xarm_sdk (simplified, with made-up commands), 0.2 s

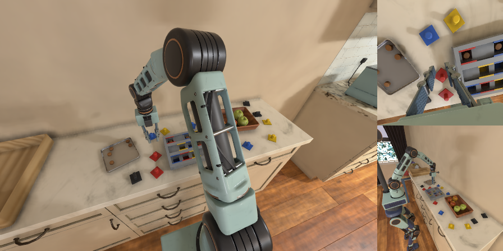R 529 139 84, 0 0 -100, 0 -100 0, 30. Base. Camera -1 110 637, 70 -22 -68, -30 -95 0
arm.set_servo_cartesian([529.3, 139.0, 84.4, 179.8, 0.3, 0.1])
arm.set_gripper_position(184)
base.move(0.0, 0.0, 0.0)

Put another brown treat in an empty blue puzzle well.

arm.set_servo_cartesian([545.0, 201.2, 85.5, 180.1, 0.0, 0.2])
base.move(-0.1, -0.2, 0.0)
